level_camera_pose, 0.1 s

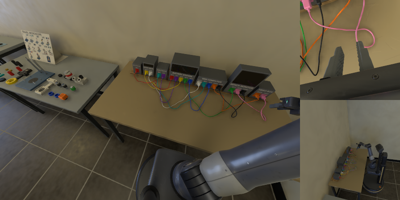R 682 450 299, 16 87 47, 95 -1 -31, 26. Base. Camera 593, 0 79 61, 100 0 0
R670612325516587547595499469026 B500500500

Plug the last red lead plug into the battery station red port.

R668610320516587547595499469026
